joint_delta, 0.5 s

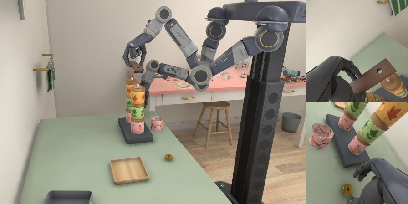R joints 25 15 -18 90 31 -78 -45, 498 -187 855, 0 0 -100, 77 63 1, 42, tips 15 18 124, 24 76 126, 7 75 125, -10 40 66, -21 39 60. L joints -33 60 9 80 -23 -103 12, 579 -4 1130, 1 0 -100, -100 2 -1, 31, tips 14 -24 124, 23 -70 125, 6 -70 125, -11 -43 56, -22 -42 51. Torso joints 643. Base. Camera 838 1118 1344, -28 -91 -32, -96 28 3

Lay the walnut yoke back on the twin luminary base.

R500500500500500500500501t500500500i500500501m500500500r500500500l500500500 L497430507523516554510485t501488498i499506499m500506498r500500500l501501501 B500500500
